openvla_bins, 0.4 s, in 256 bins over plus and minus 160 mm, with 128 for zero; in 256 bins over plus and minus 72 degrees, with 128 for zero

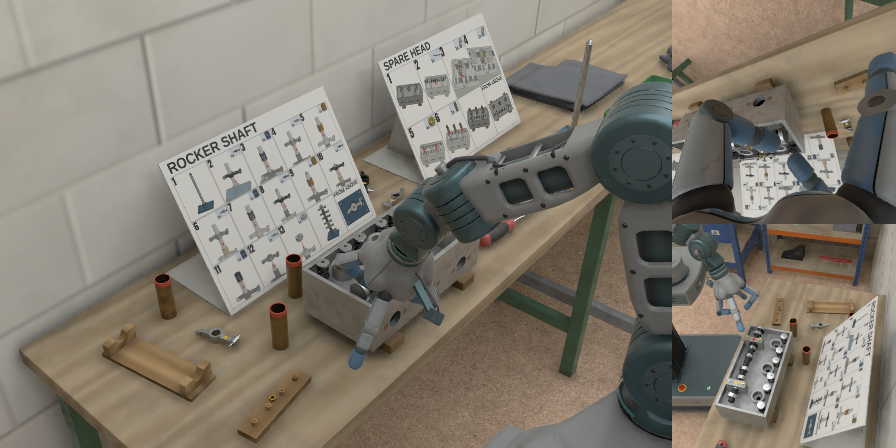R 66 108 1159, -20 47 86, -92 -38 0, 18, tips 0 -19 127, 124 0 138, 0 19 127, -124 0 138. Base. Camera 908, -1 -82 -57

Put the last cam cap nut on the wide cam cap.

66 171 105 106 132 124 29 128 128 128 128 128 128 128 128 128 128 128 128 128 128 128
